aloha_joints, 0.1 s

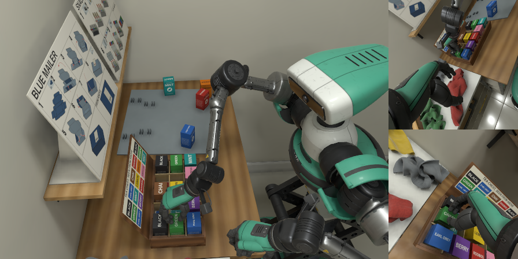R joints 126 1 -116 86 78 -66 95, 553 99 116, 0 1 -100, 100 -9 0, 13, tips 15 33 124, 24 61 125, 6 61 126, -10 40 66, -21 39 60. L joints 113 101 -74 130 111 -76 -7, 376 297 243, 0 0 -100, -77 64 0, 60, tips 15 -9 125, 24 -84 126, 6 -84 125, -10 -40 66, -21 -39 59. Torso joints 191. Base. Camera 571 683 1026, -10 -73 -68, -99 14 -1
[1.972, 1.756, -1.294, 2.273, 1.945, -1.319, -0.122, 0.62, 0.015, -0.009, 0.125, 0.024, -0.084, 0.126, 0.006, -0.084, 0.125, -0.010, -0.040, 0.066, -0.021, -0.039, 0.059, 2.200, 0.017, -2.025, 1.505, 1.368, -1.158, 1.659, 0.14, 0.015, 0.033, 0.124, 0.024, 0.061, 0.125, 0.006, 0.061, 0.126, -0.010, 0.040, 0.066, -0.021, 0.039, 0.060, 0.191, 0.000, 0.000, 0.000]

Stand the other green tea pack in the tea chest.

[1.972, 1.755, -1.294, 2.273, 1.945, -1.319, -0.122, 0.62, 0.015, -0.009, 0.125, 0.024, -0.084, 0.126, 0.006, -0.083, 0.125, -0.010, -0.040, 0.065, -0.021, -0.039, 0.059, 2.201, 0.021, -2.027, 1.515, 1.365, -1.157, 1.665, 0.14, 0.015, 0.033, 0.124, 0.024, 0.060, 0.125, 0.006, 0.061, 0.126, -0.010, 0.040, 0.067, -0.021, 0.039, 0.059, 0.191, 0.000, 0.000, 0.000]
